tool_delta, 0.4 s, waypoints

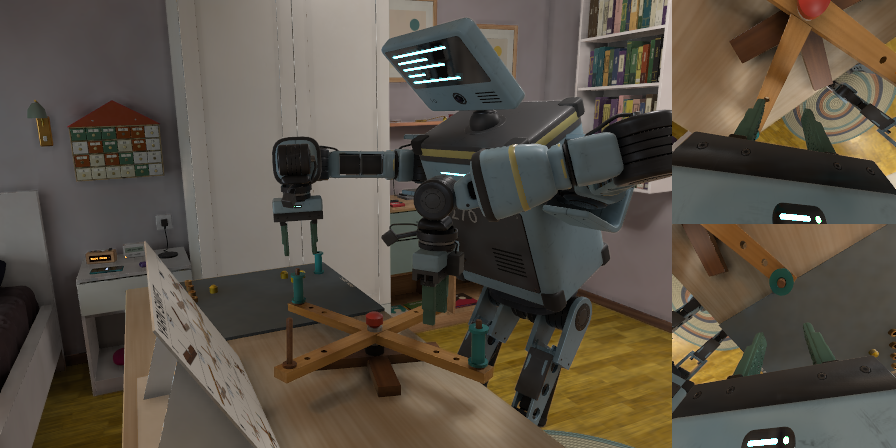R -92 306 1121, 2 100 2, -99 2 -10, 52. L 168 353 843, -1 100 1, 51 -1 86, 52. Base. Camera 482, -1 22 98, 100 3 0

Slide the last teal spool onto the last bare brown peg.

R397483516500500500500 L540562498502502432500
